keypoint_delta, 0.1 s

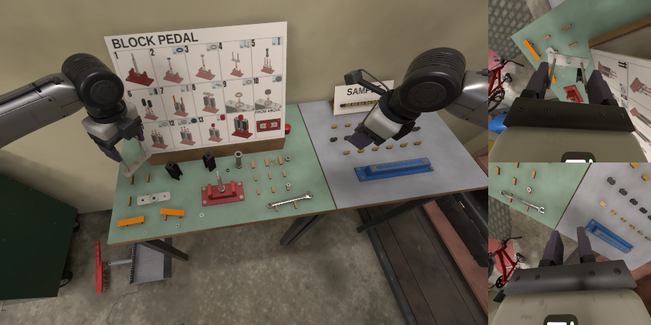R 268 398 298, -14 98 11, 64 0 77, 26. L -288 429 297, -13 99 -9, 43 14 89, 65. Base. Head -8 60. Camera 601, 0 87 50, 100 0 0

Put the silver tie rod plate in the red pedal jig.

R500500500 L551482482516498496491505525 B500500500
